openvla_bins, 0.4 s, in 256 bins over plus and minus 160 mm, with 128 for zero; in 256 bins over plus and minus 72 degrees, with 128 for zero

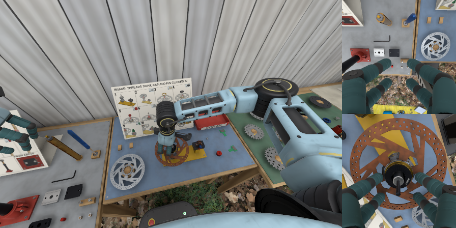R -15 147 553, 0 66 75, -26 73 -64, 49, tips 18 -32 131, 19 33 131, -19 32 131, -19 -32 131. L -410 77 329, 0 66 75, 98 -16 14, 24, tips 19 20 131, 19 -20 131, -19 -20 131, -19 20 131. Base. Camera 1397, 0 -66 -76

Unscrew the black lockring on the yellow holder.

128 128 128 128 128 128 110 128 128 128 128 128 128 128 128 128 128 128 128 128 128 128 128 128 128 54 128 128 128 128 128 128 128 128 128 128 128 128 128 128 128
